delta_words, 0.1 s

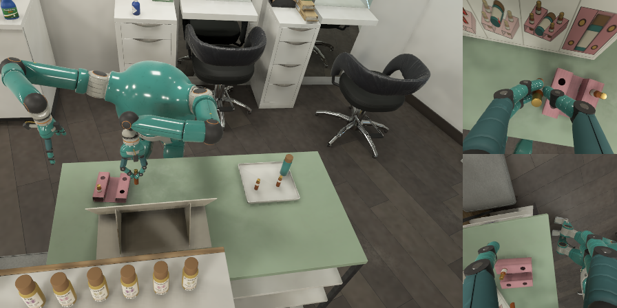R -549 1116 1001, 7 99 8, -8 -7 99, 126, tips 0 -75 145, 12 74 147, -12 74 147. L -229 1148 917, 9 96 -28, -95 0 -31, 4, tips 0 12 144, 12 -3 145, -12 -15 147. Base. Camera 1265, 10 73 68, 99 -13 0

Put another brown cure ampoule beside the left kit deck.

R right 0 tipaway 0i500499500m500500500 L left 45 down 5 tipnear 2 close 4t500492496i500501499m500514494 B500500500
